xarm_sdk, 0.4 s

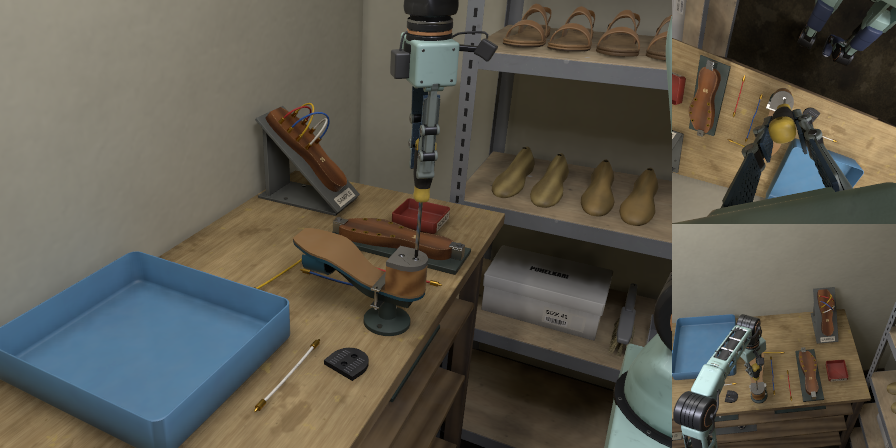R 433 -172 317, -1 0 -100, -60 80 0, 31. Base. Camera 127 677 657, 42 -79 -45, -88 -47 0
arm.set_servo_cartesian([433.3, -172.0, 316.8, 179.7, -0.5, -143.3])
arm.set_gripper_position(189)
base.move(0.0, 0.0, 0.0)

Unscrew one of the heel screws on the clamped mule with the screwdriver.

arm.set_servo_cartesian([431.7, -171.7, 316.6, 180.2, -0.2, -199.0])
arm.set_gripper_position(131)
